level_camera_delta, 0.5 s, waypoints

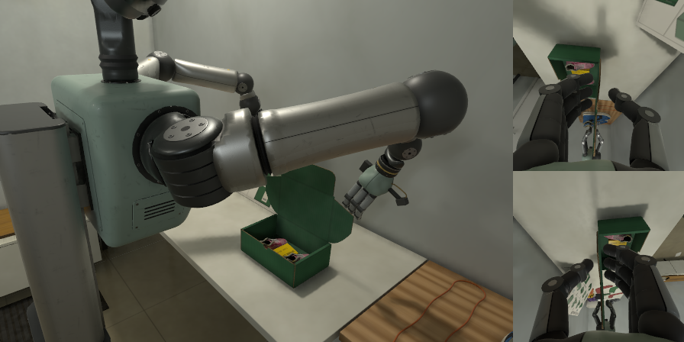R 297 457 863, -28 91 31, -76 -1 -65, 15, tips 0 -17 145, 23 16 147, 0 16 147, -23 15 147. L 44 456 1154, 26 90 -34, 76 2 65, 24, tips 0 25 145, 23 -17 147, 0 -17 146, -23 -16 147. Base. Camera 702, 1 38 93, 100 -2 0

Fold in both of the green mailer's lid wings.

R488540514500500501501t500499500i500500500m500500500r500500500 L512540486500500501492t500493499i500503499m500503500r500502499 B500500500
